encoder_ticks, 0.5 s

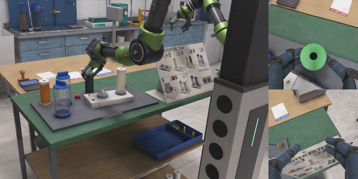R joints 12 -4 136 37 -93 97, 512 -247 367, 55 -16 -82, -28 -96 0, 55, tips 0 -37 145, 12 35 146, -12 35 146. L joints 6 10 77 44 -56 70, 657 233 118, 55 14 -83, 25 -97 0, 41, tips 0 29 145, 12 -29 147, -12 -30 147. Torso joints 835. Base. Camera -613 861 605, 75 -55 -37, -58 -82 4
2180,2004,3592,2473,991,3153,55,0,-37,145,12,35,146,-12,35,146,2121,2156,2923,2547,1407,2841,41,0,29,145,12,-29,147,-12,-30,147,835,0,0,2048

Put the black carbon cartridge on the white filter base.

2180,2003,3594,2474,991,3152,55,0,-38,145,12,35,147,-12,35,146,2122,2125,3017,2523,1359,2888,25,0,17,142,12,-19,144,-12,-19,144,835,0,0,2048
